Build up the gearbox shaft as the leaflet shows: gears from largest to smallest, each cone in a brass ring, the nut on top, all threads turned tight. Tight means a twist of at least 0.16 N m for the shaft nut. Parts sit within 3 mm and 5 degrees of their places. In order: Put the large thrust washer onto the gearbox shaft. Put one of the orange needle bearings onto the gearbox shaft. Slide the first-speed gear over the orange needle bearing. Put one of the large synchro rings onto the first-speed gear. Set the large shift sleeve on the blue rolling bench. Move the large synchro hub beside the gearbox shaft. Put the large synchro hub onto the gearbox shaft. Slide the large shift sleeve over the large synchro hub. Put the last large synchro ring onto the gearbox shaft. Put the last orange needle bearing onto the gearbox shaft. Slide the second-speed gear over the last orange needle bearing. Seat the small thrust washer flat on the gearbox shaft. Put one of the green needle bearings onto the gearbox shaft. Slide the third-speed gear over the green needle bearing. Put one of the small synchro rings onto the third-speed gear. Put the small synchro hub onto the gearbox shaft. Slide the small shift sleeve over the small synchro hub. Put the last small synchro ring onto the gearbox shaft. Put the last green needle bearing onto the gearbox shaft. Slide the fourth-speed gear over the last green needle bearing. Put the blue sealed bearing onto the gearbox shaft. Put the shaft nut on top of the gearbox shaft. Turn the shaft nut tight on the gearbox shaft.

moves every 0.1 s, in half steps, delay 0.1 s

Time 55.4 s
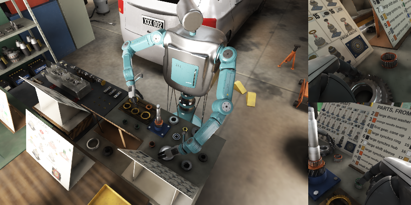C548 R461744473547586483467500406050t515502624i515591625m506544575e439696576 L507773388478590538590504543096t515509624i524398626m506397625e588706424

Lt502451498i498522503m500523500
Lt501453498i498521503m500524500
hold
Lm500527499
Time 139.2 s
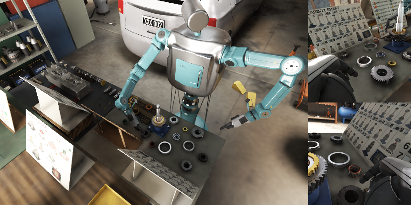C548 R466760430549587509517500401054t515500624i515594625m506544574e459707515 L604745421465584542577500564072t515512623i516395624m506456576e659639430

hold
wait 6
R509514487 Lt500497501i500503501
R518530473
R520540468
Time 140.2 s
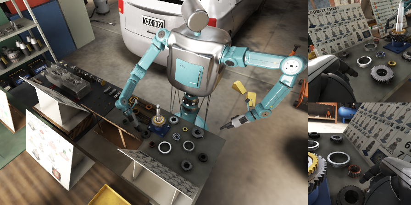C548 R468763428550586509517500401054t515500624i515594625m506544574e461707512 L604745422465584542577500564068t515510623i516397624m507456574e659639430

R515542474
R510540485
R505536494
R501524498
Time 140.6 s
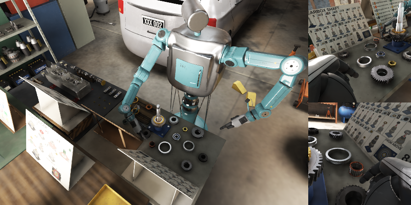C548 R470770424550586509517500402054t515500624i515594625m506544574e466705504 L604745421465584542577500564067t515510624i516398625m507456574e659639430

hold
hold
hold
hold
Rt500506500i500495500
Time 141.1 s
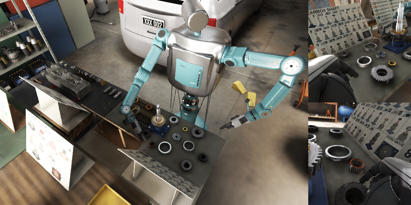C548 R470773424549587509517500401054t515500624i515594625m506544574e468704501 L604745421465584542577500564067t515510624i516398625m507456574e659639430

hold
Rt500506500i500495500
Rt500506500i500495500
Rt500501500i500495500
Ri500495500
Rt501516500i501486500m500500499
Rt502532496i503471496m500500497
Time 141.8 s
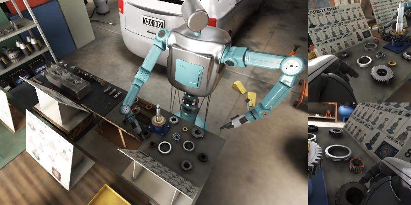C548 R470773424549587509517500401043t515507624i515585625m506544574e468704501 L604745421465584542577500564067t515510624i516398625m507456574e659639430

Rt503545490i504459490
Rm500500497
Rt504544489i504458489m500500497
Rm500500497
Rm500500497
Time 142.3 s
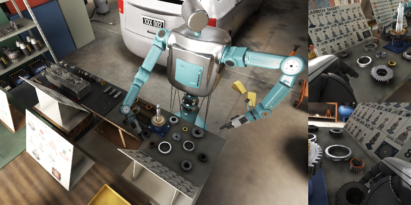C548 R470773424549587509517500401040t515509625i515584626m506544570e468704502 L604745422465584542577500564067t515510624i516398625m507456574e659639430

hold
Rm500500497
R500496500
R500478500m500500497
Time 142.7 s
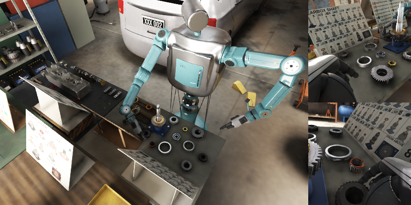C548 R470773424549587509517501401040t515509625i517585626m506544566e468704501 L604745421465584542577500564067t515510624i516398625m507456574e659639430

R500456500
R502436501498502499500
R506422505498504499500i502458488m500501499
R512406508500508500500e456500554
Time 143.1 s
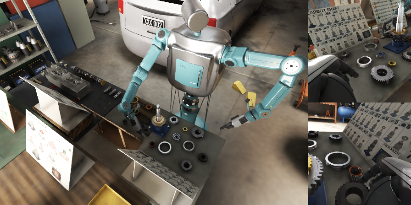C548 R470763424549587508516500401040t514509625i517585626m506544563e464707508 L604745421465584542577500564067t515510624i516398625m507456574e659639430

R515394510500510500500e455492551
R518386509499512497500e460486541
R520384510499512497500e465480530
R519384511501512498500
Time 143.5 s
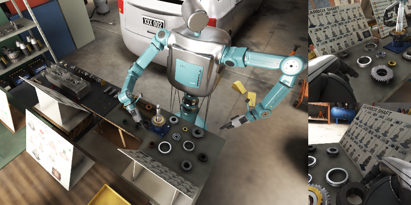C548 R474739426549587504507500400041t515509625i513584625m506545563e454705519 L604745421465584542577500564067t515510624i516398625m507456574e659639430

R519386511501510498500
R517386511501510498500 L500500500
R519388511500512500500
R530396517498512499500
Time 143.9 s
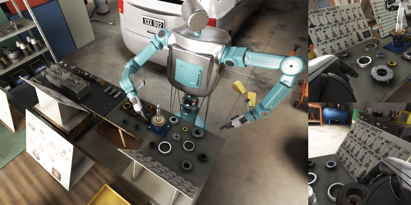C548 R477718428550587500500500400041t515509625i513584625m506545563e450700521 L604745421465584542577500564067t515510624i516398625m507456574e659639430

R541410525499512497500
R556448532501510498500
R560488536500508500500
R553514533
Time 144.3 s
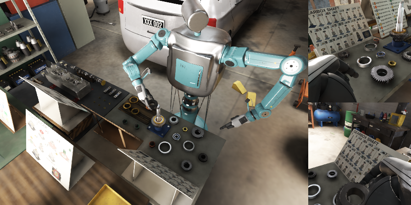C548 R487704434549587496492500400041t515509625i513584625m506545563e447696522 L604745421465584542577500564067t515510624i516398625m507456574e659639430

R540520524t502543489
R522512511
R509504504
hold
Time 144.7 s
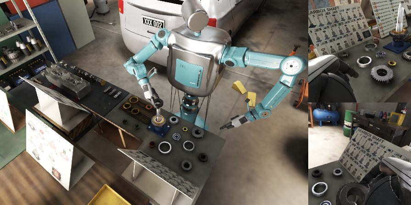C548 R493707438550587495491500400041t515509625i513584625m506545563e448700525 L604745421465584542577500564067t515510624i516398625m507456574e659639430

hold
hold
R500512500
R500528500
R502552501t501543489i507458489
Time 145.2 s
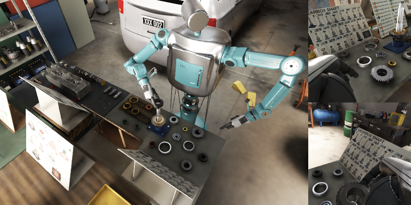C548 R494709438550587495491500400041t515509625i513584625m506545563e448701526 L604745421465584542577500564067t515510624i516398625m507456574e659639430

R502568501
R500578500
R497578501
R499572502
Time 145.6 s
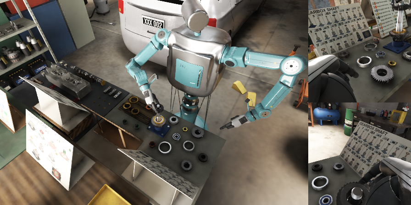C548 R494721438550587495491500400040t511509624i515585625m506545563e450706529 L604745421465584542577500564067t515510624i516398625m507456574e659639430

R499560502t507542489
R500542500
R500528500
R500526500t508543489
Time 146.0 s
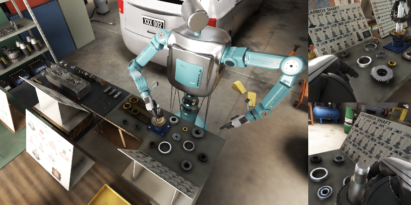C548 R494735438550587495491500400041t511509624i516584626m506545563e453711533 L604745421465584542577500564067t515510624i516398625m507456574e659639430

R500532500
R500544500
R501546498
R500538500
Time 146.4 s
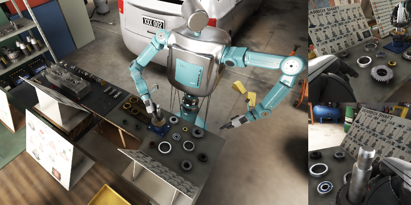C548 R494741438550587495491500400041t513509624i515584625m506545563e455712534 L604745421465584542577500564067t515510624i516398625m507456574e659639430

R500524500
R500510500
R502506501
hold
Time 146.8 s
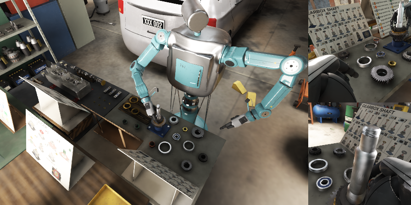C548 R494747438550587495491500400041t514509624i515584625m506545563e456714535 L604745422465584542577500564067t515510624i516398625m507456574e659639430

hold
Rt502523497i502478497
R503502499t500499500i500499500
Ri500501500
R502502501t500499500i500502500
Rt500499500i500502500
Rt500499500i500502500
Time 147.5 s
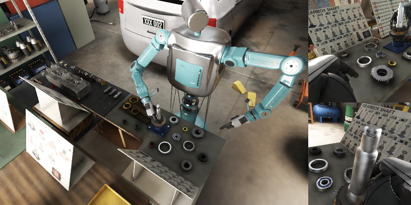C548 R494747438550587495491500400045t514506624i515586625m506545563e456714535 L604745421465584542577500564067t515510624i516398625m507456574e659639430

Rt500492500i500508500m500499504
Rt501494500m500500506
Rt501497500i500504500m500500506
Ri500499500m500500506
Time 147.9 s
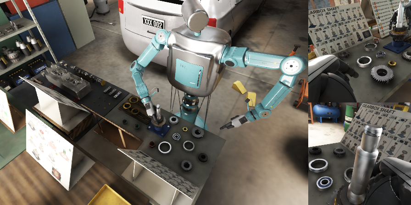C548 R494747438550587495491500400055t515499624i515594625m506544568e456714535 L604745421465584542577500564067t515510624i516398625m507456574e659639430

Rt500501500m500499505
Rt500501500m500499504 L498500499
L495504493497498501500
L485510481494494499500
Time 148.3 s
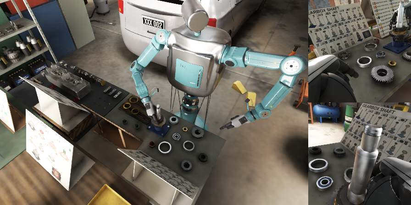C548 R494747438550587495491500400053t515500624i515593625m506543574e456714535 L603745421465584541577500564067t515510624i516398625m507456574e659639430

L474516467487492498500
L464520456486490497500
L454520444482486496500
L446518438482484496500
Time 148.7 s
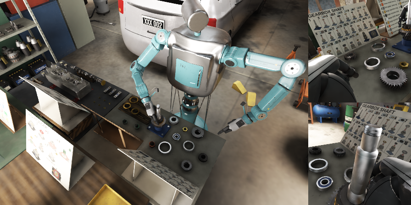C548 R494747438550587495491500400053t515501624i515593625m506543574e456714535 L597748413464588532573505568067t515510624i516398625m507456574e662645432

L439512439485482495500
L434504439489484495500
L430494448495486496500
L430486457502490496500e495602511
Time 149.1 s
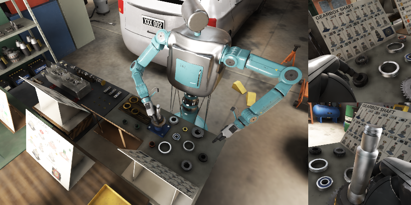C548 R494747438550587495491500400053t515501624i515593625m506543574e456714535 L585750401465591520565509576067t515510624i516398625m507456574e667662435

L430476470508496497500e488604512
L436468486512502499500e479602512
L436460500513508502500e470592507
L443456512513514504500e463582507
